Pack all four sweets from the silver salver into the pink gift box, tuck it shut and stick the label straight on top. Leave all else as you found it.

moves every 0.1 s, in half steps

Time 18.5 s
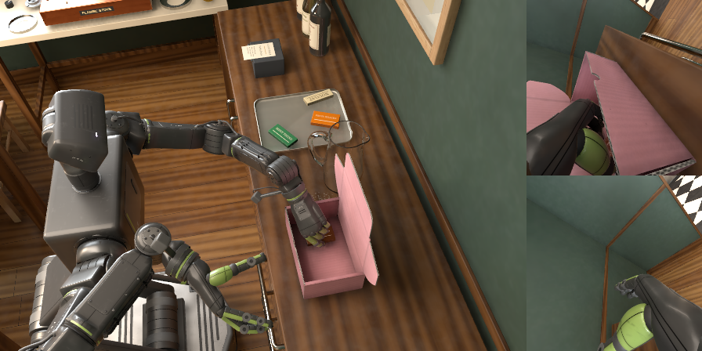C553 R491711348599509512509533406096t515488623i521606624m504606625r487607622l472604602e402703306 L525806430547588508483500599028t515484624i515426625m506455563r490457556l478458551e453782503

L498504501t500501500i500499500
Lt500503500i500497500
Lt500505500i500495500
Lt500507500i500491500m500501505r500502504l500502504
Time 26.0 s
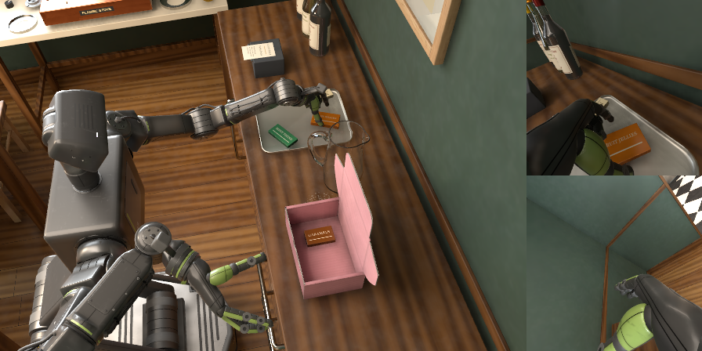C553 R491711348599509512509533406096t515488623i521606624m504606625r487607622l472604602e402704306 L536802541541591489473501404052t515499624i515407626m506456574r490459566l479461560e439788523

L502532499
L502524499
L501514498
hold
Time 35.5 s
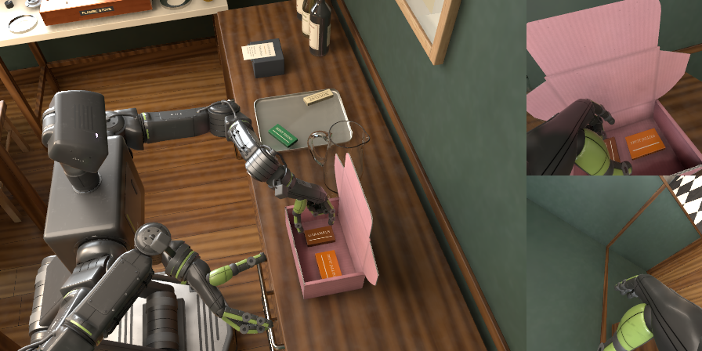C553 R491711348599509512509533406096t515488623i521606624m504606625r487607622l472604602e402703306 L520777424512591460404501473044t515493624i515413625m506456574r490460566l479461560e461759501

L443496592500484500500e468508583
L445498591499484502500e465504580
L446498593501484502500e461504577
L448498596501486502500e455506575
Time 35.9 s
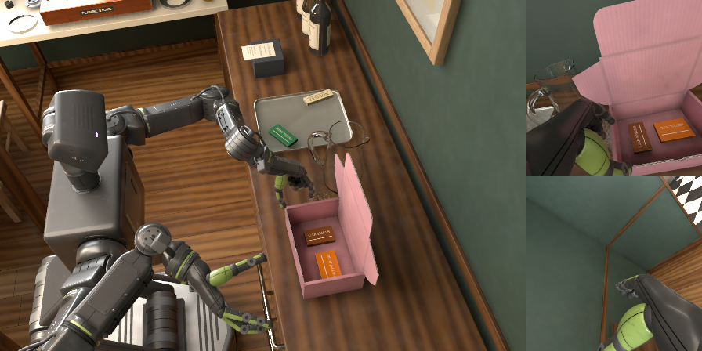C553 R491711348599509512509533406096t515488623i521606624m504606625r487607622l472604602e402704306 L509777443517591461407501462044t515493624i515413625m506456574r490460566l479461560e454761518

L452498597500486500500e450502572
L455502600500484500500
L461504601499486502500
L465504600499488502500
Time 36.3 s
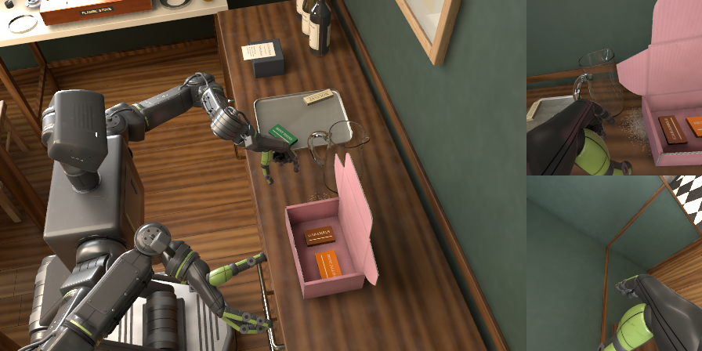C553 R491711348599509512509533406096t515488623i521606624m504606625r487607622l472604602e402704306 L501777465521591463412501452044t515493624i515413625m506456574r490460566l479461560e442762534

L471506602500486500500
L477508602500486500500
L484512601500488500500e417490555
L490514603502490501500
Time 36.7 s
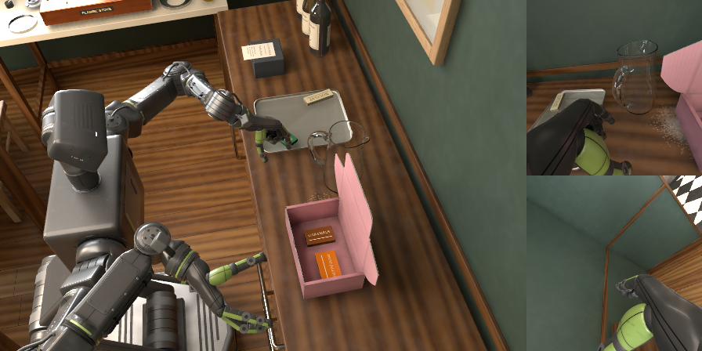C553 R491711348599509512509533406096t515488623i521606624m504606625r487607622l472604602e402704306 L497780487524591465417501444044t515493624i515413625m506456574r490460566l479461560e425762548

L493516604502490501500
L498518603500490500500
L502522602500490500500
L507522601500490500500
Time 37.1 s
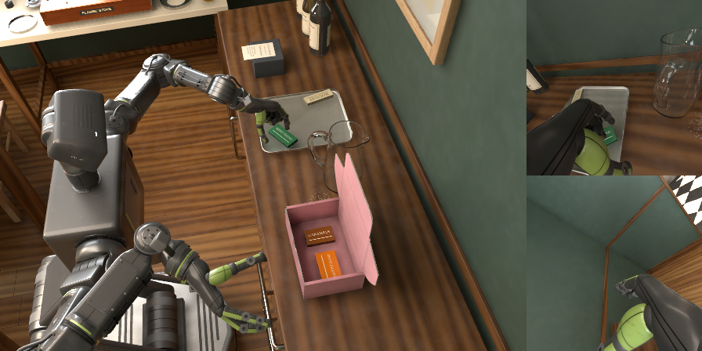C553 R491711348599509512509533406096t515488623i521606624m504606625r487607622l472604602e402704306 L498784510526591467421501438044t515493624i515413625m506456574r490460566l479461560e408760556

L506522597500490500500
L506520588500492500500
L504516569500494500500
L502510546500496500500
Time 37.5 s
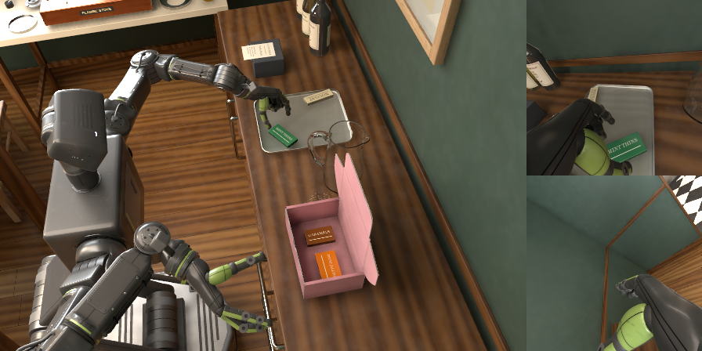C553 R491711349599509512509533406096t515488623i521606624m504606625r487607622l472604602e402704306 L499788527528591468425500434044t515493624i515413625m506456574r490460566l479461560e399758558

L502504523
L500500506
hold
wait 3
L501498498
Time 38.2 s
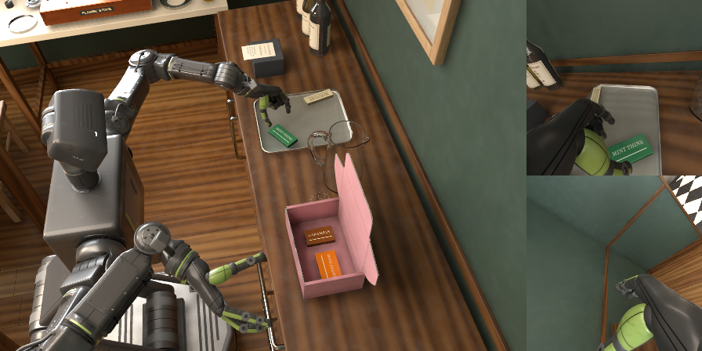C553 R491711348599509512509533406096t515488623i521606624m504606625r487607622l472604602e402704306 L499789529528591468425500434044t515493624i515413625m506456574r490460566l479461560e397757558

L503498497
hold
hold
hold
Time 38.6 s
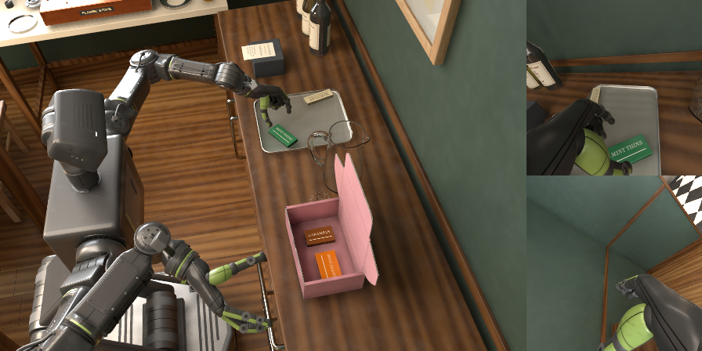C553 R491711348599509512509533406096t515488623i521606624m504606625r487607622l472604602e402704306 L500789528528591468425500434044t515493624i515413625m506456574r490460566l479461560e398758558

L501516498
L502534494
L504548493
L504552493
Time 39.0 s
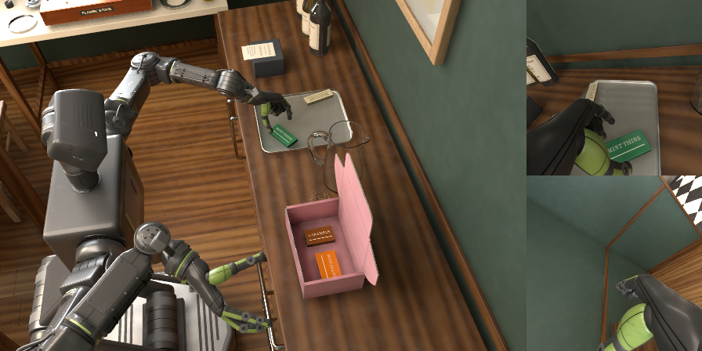C553 R491711348599509512509533406096t515488623i521606624m504606625r487607622l472604602e402704306 L500797527528591468425500434044t515493624i515413625m506456574r490460566l479461560e398759558

L504548493501498498500e502508499
L503540495
L503532495
L503524497
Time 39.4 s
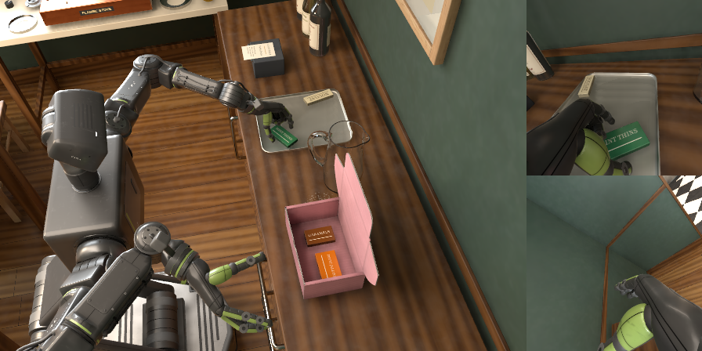C553 R491711348599509512509533406096t515488623i521606624m504606625r487607622l472604602e402704306 L501805526529590469426501433044t515493624i515413625m506456574r490460566l479461560e399762558

L501514498
hold
hold
Lt500494500i500506500
Lt500488500i500512500
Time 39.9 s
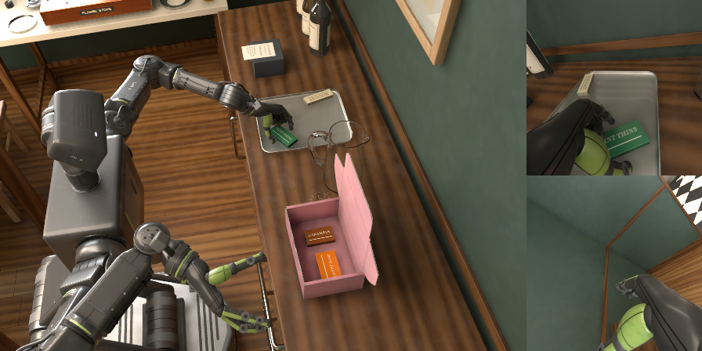C553 R491711348599509512509533406096t515488623i521606624m504606625r487607622l472604602e402704306 L501806526529590469426501433043t515493624i515414625m506456574r490460566l479461560e399762557

Li500512500
Lt499489500i500510500
Lt499492500
Lt499500500l500500499
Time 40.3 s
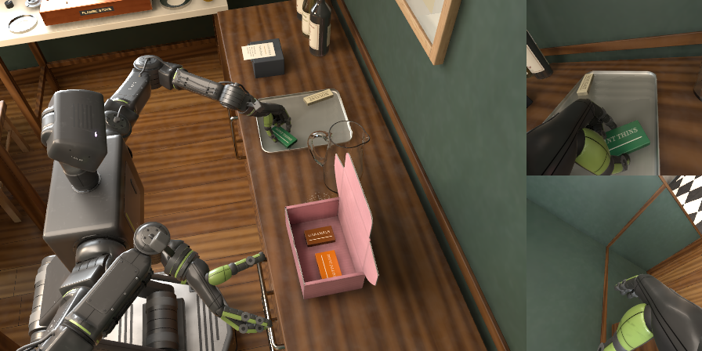C553 R491711348599509512509533406096t515488623i521606624m504606625r487607622l472604602e402704306 L501806526529590469426501433027t516483625i515426626m506456574r490460566l479461560e399762557

Lt500496499i501507499m500500498r500500498l500499498
Lt499492499i501511498m500500497r500500497l501500497
Lt499490499m500500497r500500497l501500497
Lt499487498i501512498m500500497r500500497l501500497
Lm500500497r500500497
Lm500500497r500500497l500500498
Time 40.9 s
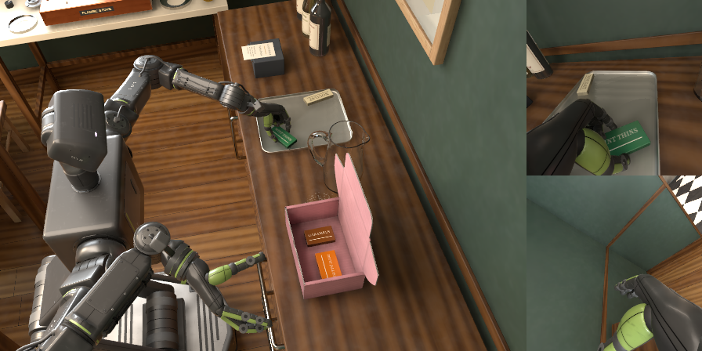C553 R491711348599509512509533406096t515488623i521606624m504606625r487607622l472604602e402704306 L501806526529590469426501433026t516483624i515428626m506456569r490460561l479461555e399762557

Lm500500497r500500497l500500498
L500496500
L500478500m500500497r500499497l500499498
L501456496500502500500t500489499i501510498m500500497l500499498
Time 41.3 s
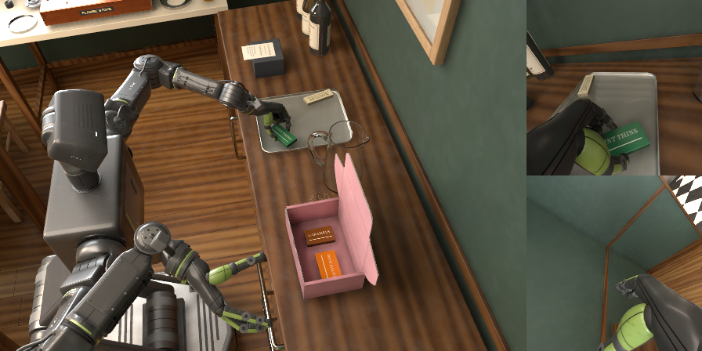C553 R491711348599509512509533406096t515488623i521606624m504606625r487607622l472604602e402704306 L501804526529591469426501433025t515483624i515428626m506456566r491460558l479460553e399762557

L499440481500504500500t501493499i501507499
L498438460500506500500t501494499i501506499m500499499r499498500l500499500
L497448431502510501500m500499501
L495460408500514500500m500500502r499499501l500500501
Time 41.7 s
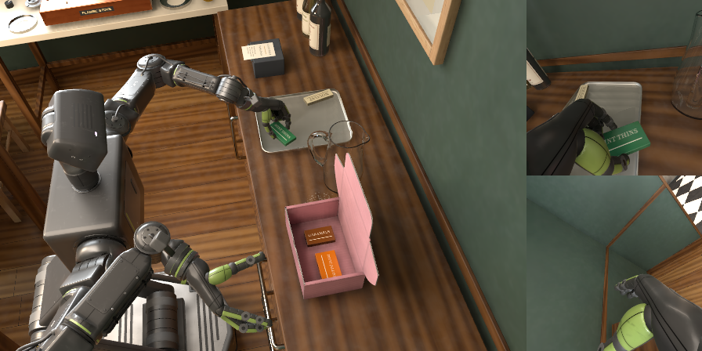C553 R491711348599509512509533406096t515488623i521606624m504606625r487607622l472604602e402704306 L501792515527591467422501438027t516483624i515428626m506455565r490458558l478459552e403761557

L496466396500518500500r500500501
L497468394500518500500e561506479
L499468392500518500500i500506499e566504476
L499470394500516500500
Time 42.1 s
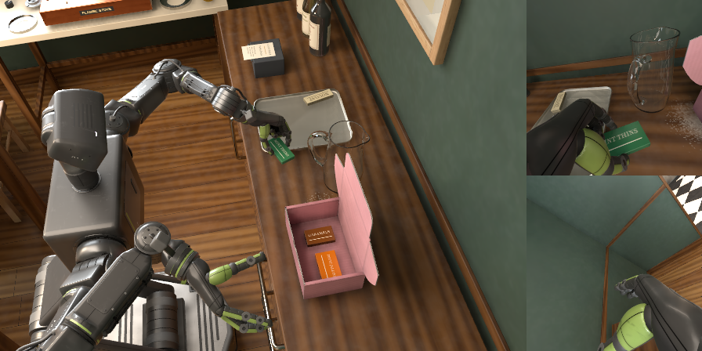C553 R491711348599509512508533406096t515488623i521606624m504606625r487607622l472604602e402703306 L500786492522591464414501449026t516483624i515428626m506456566r490458559l478459553e415763552

L503470393500516500500
L507470394500516500500m500500501l501500501
L513472396500516500500r500500501
L517474395500516500500e582492439
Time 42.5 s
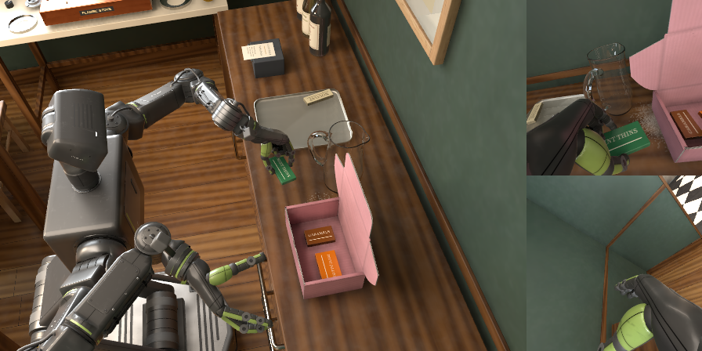C553 R491711348599509512508533406096t515488623i521606624m504606625r487607622l472604602e402703306 L502780469518591462409501459026t516483624i515428626m506456567r490458559l479460554e433764542

L524476395498516499500e577488435
L529478398498514499500
L535482400500512500500
L541486399500512500500
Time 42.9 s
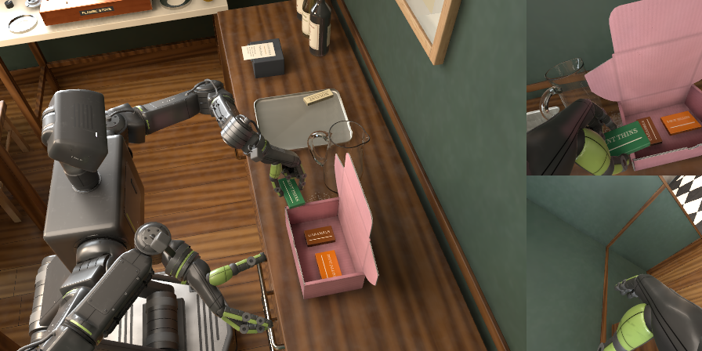C553 R491711348599509512508533406096t515488623i521606624m504606625r487607622l472604602e402704306 L508776446513591461405501469026t516483624i515428626m506456567r490458560l479460554e449762526

L546488403500512500500
L550490406498510499500t501492499i501508498m500500499r500500499l500500499
L553494408499510498500t501490499i501509498m500500498r500500498e541480416
L556496411499510498500t501489499i501510498l500499498
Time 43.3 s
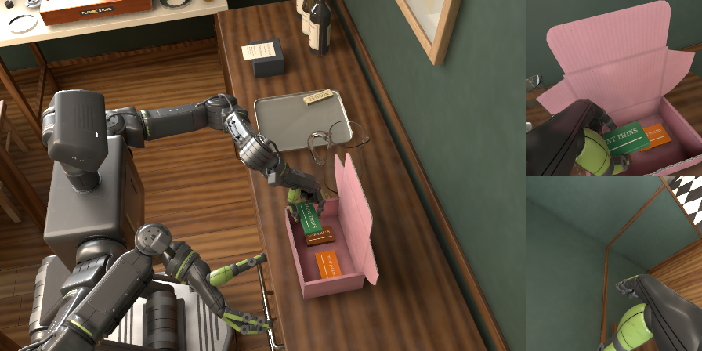C553 R491711348599509512508533406096t515488623i521606624m504606625r487607622l472604602e402704306 L519775425510591460403500477026t516483624i515428625m506456566r490458558l479460553e459759507

L558496414498508499500t501488498i502511498m500499498r500499498
L554496421498508499500t501487498i502512498m500499498r500499498
L542496436499506498500l500499499
L528496458499504498500
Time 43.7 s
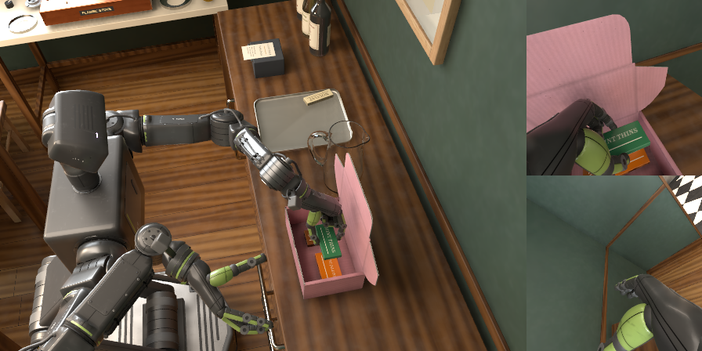C553 R491711348599509512508534406096t515488623i521606624m504606625r487607622l472604602e402703306 L529775408507591459402500482026t516483624i515428625m506455563r490457557l478458551e464755489

L513498483m500500499
L502498499t500489499i501511498
L499498504t500493500i500507499
Lt500494499i500506499m500500502r500500501l501501501
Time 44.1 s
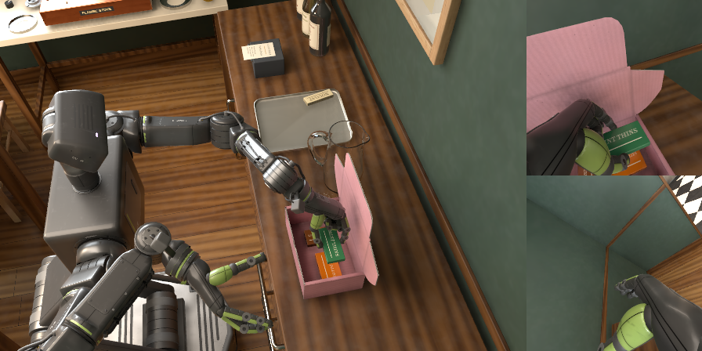C553 R491711348599509512509533406096t515488623i521606624m504606625r487607622l472604602e402703306 L531774407508591458401500483027t516483625i514428626m506455563r490457556l478458551e464755486

L498500501i501506499m500501503r500501502l501501502
L498516501
L497536503m500501502
L499556504
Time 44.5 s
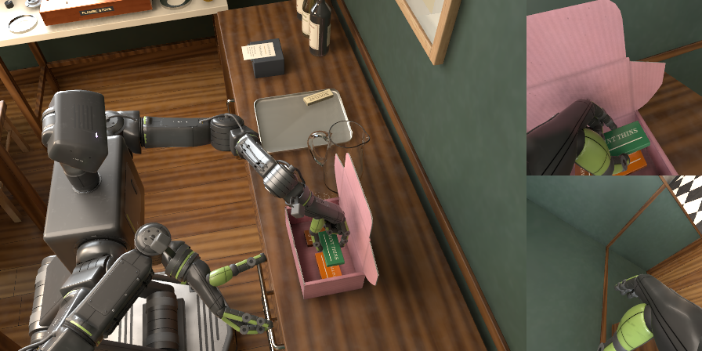C553 R491711348599509512509533406096t515488623i521606624m504606625r487607622l472604602e402703306 L531780407508591458401500483026t516483624i515428626m506456566r490458558l479459553e464758487

L499566504e494534507
L497570503e495532505
L498566501
L498556501
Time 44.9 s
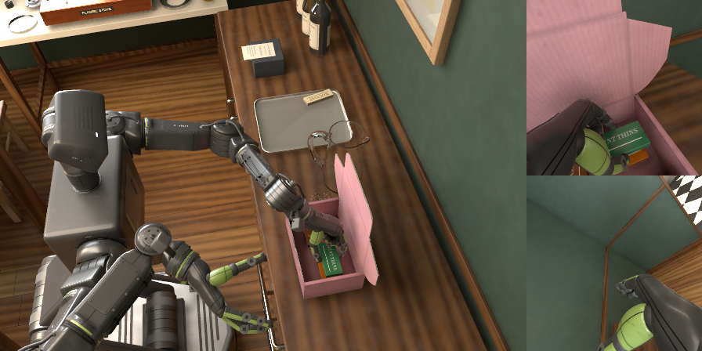C553 R491711348599509512509533406096t515488623i521606624m504606625r487607622l472604602e402703306 L531795407508591458401500483026t516483624i515428626m506456566r490458558l479459553e462765488

L497542503
L499532504
L498526501t500495500i500505499r500500501
L498512501t500498500i500502500r500500501
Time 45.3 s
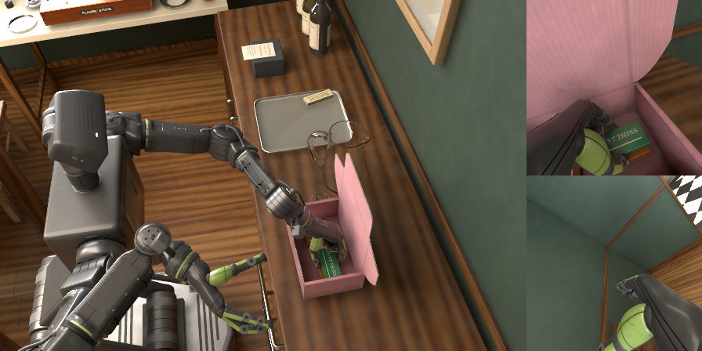C553 R491711348599509512509533406096t515488623i521606624m504606625r487607622l472604602e402703306 L531803407508591458401500483026t516484624i515428625m506456566r490458559l479459553e461770488

L498502501t500501500i500499500r500500499
Lt500503500i500497500r500500499
L498498501502500501500t500505500i500495500
Lt500507500i501491500m500500504r500501503l500501502
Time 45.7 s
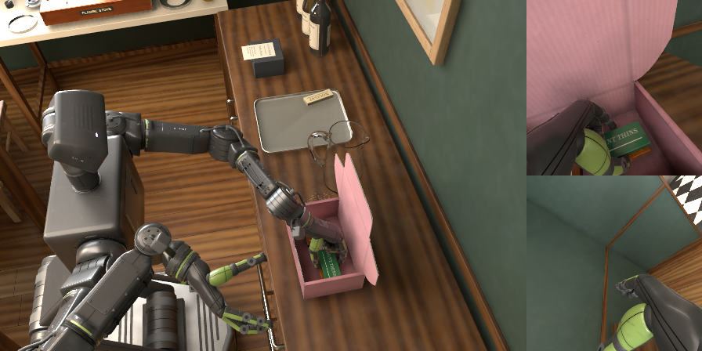C553 R491711348599509512509533406096t515488623i521606624m504606625r487607622l472604602e402703306 L531803407507591459401500483032t516487624i515423626m506456566r490458558l479459553e461770488

Lt500502500i501493500m500500506r500501505l500500503
Li500496500m500500506r500500504l500501505
Lm500500504r499499503l500501504
Lr500500502
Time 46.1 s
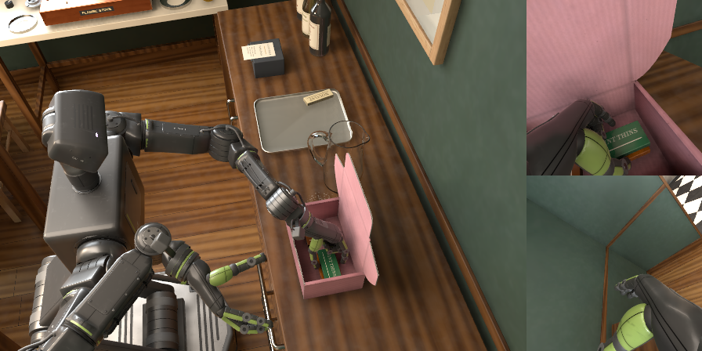C553 R491711348599509512509533406096t515488623i521606624m504606625r487607622l472604602e402703306 L531803407507591459401500483036t516489624i515418626m506457573r490459564l478460558e461770488

Lt499500500r500500502
Lm500500501l501500501
Lr500501501
Lr500501501
hold
L497496503
hold
L497496503
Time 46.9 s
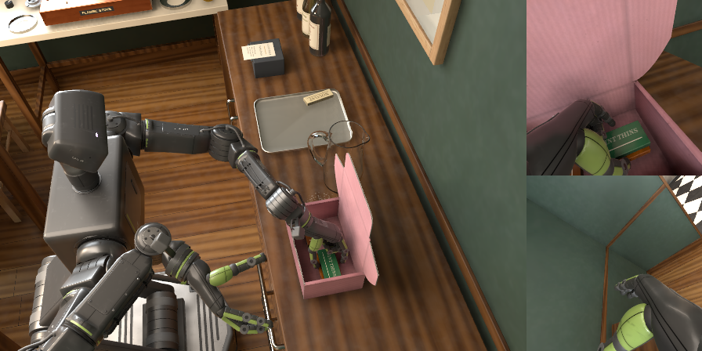C553 R491711348599509512509533406096t515488623i521606624m504606625r487607622l472604602e402703306 L531803407507591459401500483036t515489624i515418626m506457574r490460566l479460559e461770488

hold
hold
L498476501
L498450501
L498422501e510456501
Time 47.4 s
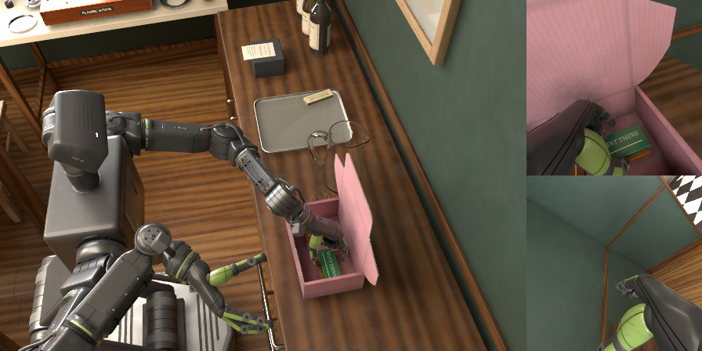C553 R491711348599509512508533406096t515488623i521606624m504606625r487607622l472604602e402703306 L531798408507591459402500483036t515489624i515418626m506457574r490460566l479460559e462768488

L497408503t500496500i500504500e511450499
L491404510500498500500m500500499e510448501
L480410522500494500500m499500500e505456514
L462438550498486499500t500496500i500504500m500500499e497476543
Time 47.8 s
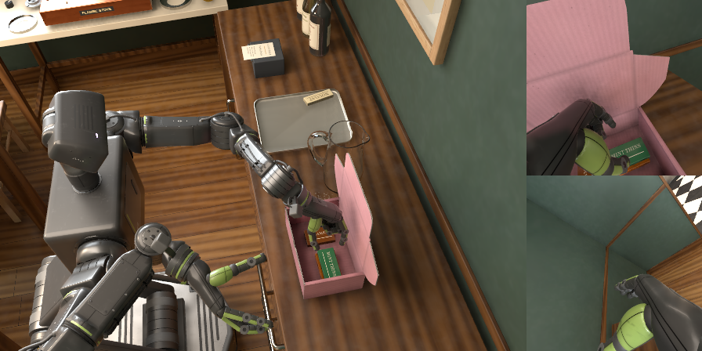C553 R491711348599509512509533406096t515488623i521606624m504606625r487607622l472604602e402703306 L529778410508591459402500481031t515485624i515421626m506457574r490460566l479460559e464757490

L443472574498480499500t500499500i500501500m500500501
L433492588500476500500
L433496590500474500500t500501500i500499500
L435500588500474500500
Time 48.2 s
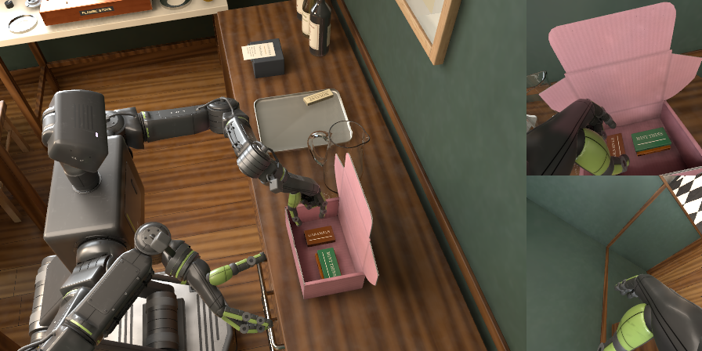C553 R491711348599509512509533406096t515488623i521606624m504606625r487607622l472604602e402703306 L517774427516590461407501464030t515484624i515422626m506457575r490460566l479460559e460759505

L437502589501474502500e473504565
L442502594501472502500e468504568
L449502598500470500500e464506567
L458504603500468500500e463500563
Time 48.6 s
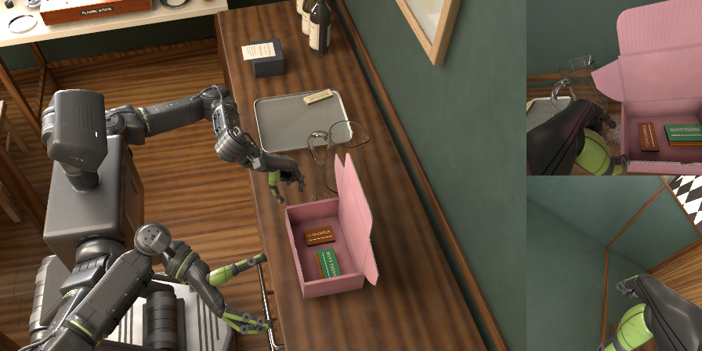C553 R491711348599509512509533406096t515488623i521606624m504606625r487607622l472604602e402703306 L506775447524590465416501446030t515484624i515422626m506457575r490460566l479460559e453760519

L468504605501468502500e457484569
L478506608501468502500e453468568
L486504608500466500500e447466569
L492508608499466502500e451484553
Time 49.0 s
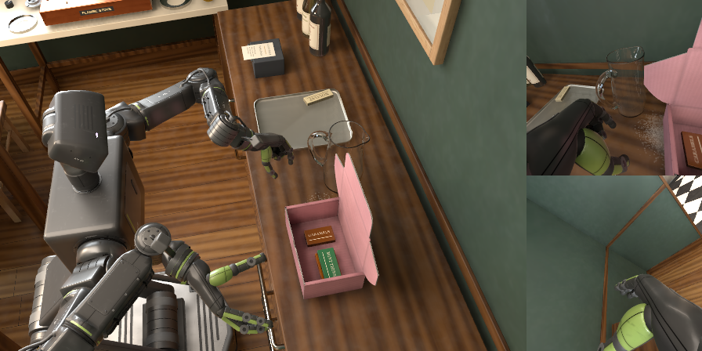C553 R491711348599509512509533406096t515488623i521606624m504606625r487607622l472604602e402704306 L501776470532591472432501427030t515484624i515422626m506457575r490460566l479460559e443755534

L501504606499466502500e456496542
L505510607500466500500e454504540
L509506606500466500500e458500534
L511508606500464500500e464502526
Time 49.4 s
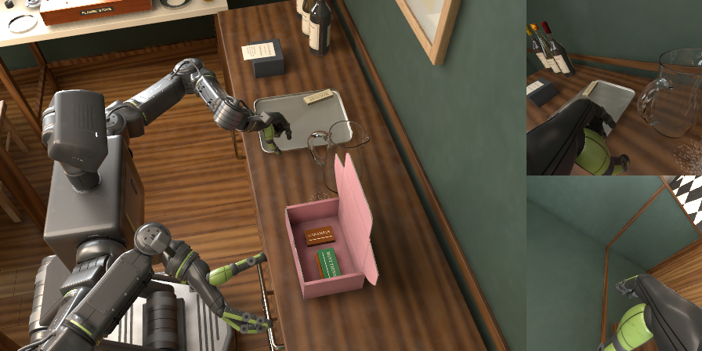C553 R491711348599509512509533406096t515488623i521606624m504606625r487607622l472604602e402704306 L503778494538591480453500412030t515484624i515422626m506457575r490460566l479460559e433755543

L514508603500464500500e470502521
L519508602500464500500e478500515
L523512603500464500500e485502509
L527512600502464499500e493502504
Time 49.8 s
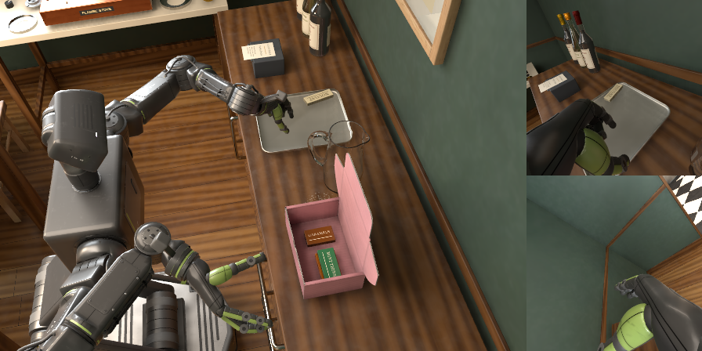C553 R491711348599509512509533406096t515488623i521606624m504606625r487607622l472604602e402704306 L508780516541591491478500402030t515484624i515422626m506457575r490460566l479460559e428755547

L530512599501464498500
L535514596500464500500
L539516597500464500500
L542516594501464498500
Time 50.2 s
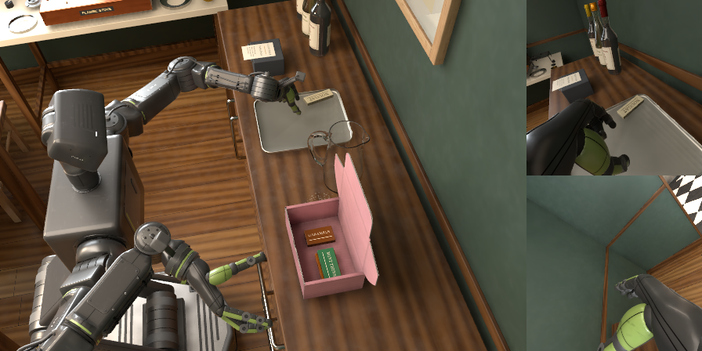C553 R491711348599509512509533406096t515488623i521606624m504606625r487607622l472604602e402704306 L516784538542591502505500400030t515484624i515422626m506457575r490460566l479460559e430756546

L542514592501464498500e535494476
L543514588501466498500
L540512583502468499500
L531512564502474501500
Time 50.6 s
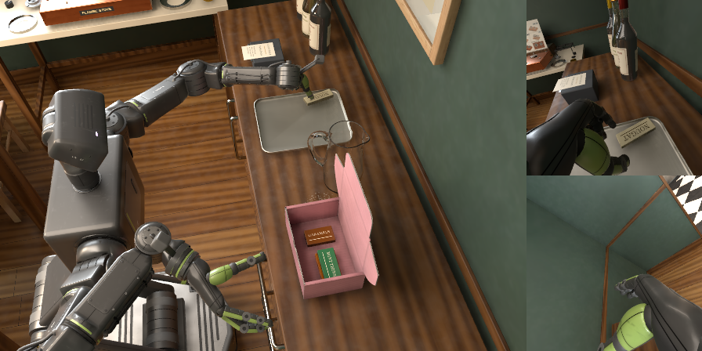C553 R491711348599509512508533406096t515488623i521606624m504606625r487607622l472604602e402704306 L525788558540591513530500405030t515484624i515422626m506457575r490460566l479460559e438755539

L521506545501482498500
L513500522501492498500
hold
hold
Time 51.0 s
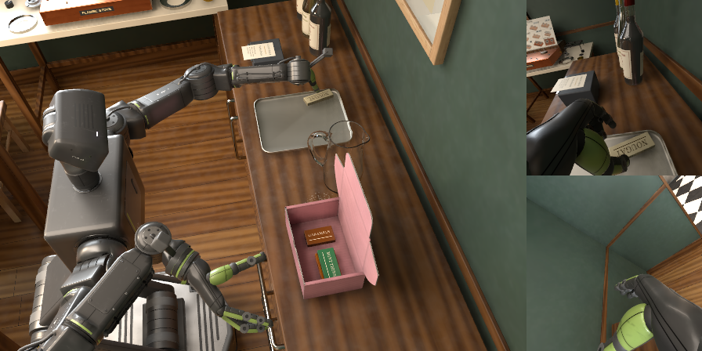C553 R491711348599509512509533406096t515488623i521606624m504606625r487607622l472604602e402704306 L528789564539591516538500407030t515484624i515422626m506457575r490460566l479460559e443755535

hold
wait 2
L499498498
hold
L499498498
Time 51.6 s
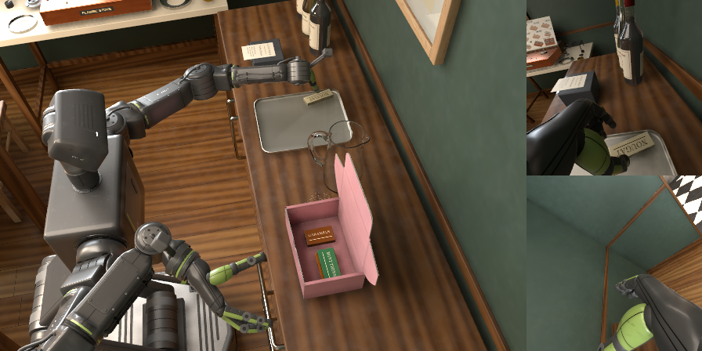C553 R491711348599509512509533406096t515488623i521606624m504606625r487607622l472604602e402704306 L528789564539590516538500407030t515484624i515422626m506457575r490460566l479460559e443755535

hold
hold
hold
L506518502
L515538504
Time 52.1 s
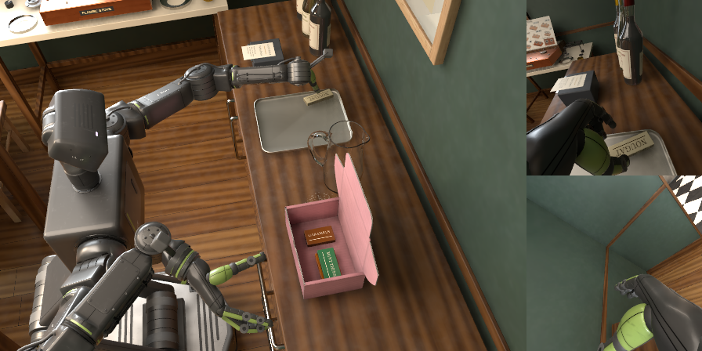C553 R491711348599509512509533406096t515488623i521606624m504606625r487607622l472604602e402704306 L529790564540590516538500407030t515484624i515422626m506457575r490460566l479460559e443755534

L519550505500498500500
L519552505
L514542504
L508532502
